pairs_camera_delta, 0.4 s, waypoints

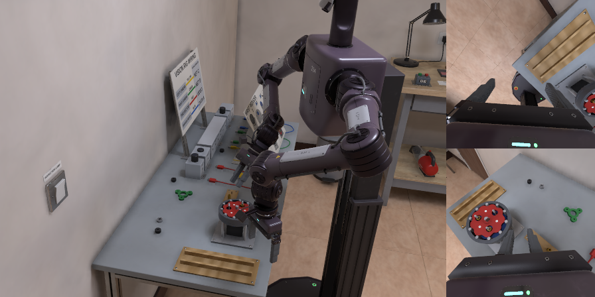R 49 124 1720, -55 83 4, -55 -40 73, 28. L 117 291 1373, -3 88 48, -47 -43 77, 109. Base. Camera 1069, 3 -88 -47

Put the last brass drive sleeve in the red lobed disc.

R: position x=-9 y=+18 z=+119 rotation rx=-0.2 ry=+14.4 rz=+7.2 | L: position x=+0 y=+0 z=+0 | base forward=+0 left=+0 turn_left=+0.0
